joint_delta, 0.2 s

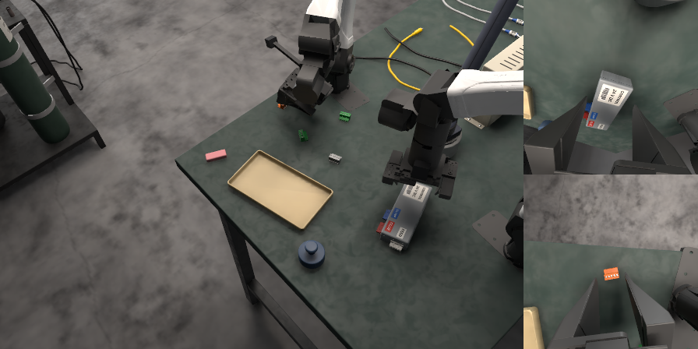R joints 35 -25 148 62 111 -77, 212 -315 43, 13 -34 -93, -92 -39 2, 45. L joints 68 -6 124 66 104 104, 145 87 57, 21 16 -97, -58 81 1, 75. Camera 644 444 873, -24 -55 -80, -85 52 -10

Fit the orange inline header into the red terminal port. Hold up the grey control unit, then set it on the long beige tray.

R503508523466504504501 L502511529457502505500
